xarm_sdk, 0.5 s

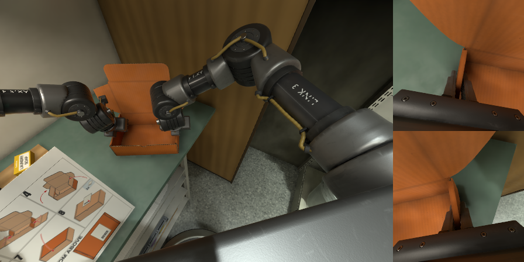R 586 -45 813, 50 -10 -86, -18 -98 1, 9. L 629 191 823, 50 -2 -86, -19 -98 -9, 12. Base. Camera 122 -18 1389, 59 -14 -80, -23 -97 0
right.set_servo_cartesian([586.1, -45.3, 813.0, 179.6, -30.4, -10.2])
right.set_gripper_position(72)
left.set_servo_cartesian([629.2, 191.4, 822.8, -173.9, -29.6, -14.2])
left.set_gripper_position(91)
base.move(0.0, 0.0, 0.0)

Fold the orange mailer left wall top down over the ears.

right.set_servo_cartesian([589.2, -57.2, 810.9, 178.8, -30.3, -9.7])
right.set_gripper_position(58)
left.set_servo_cartesian([631.8, 180.0, 798.8, -178.6, -29.9, -11.2])
left.set_gripper_position(65)
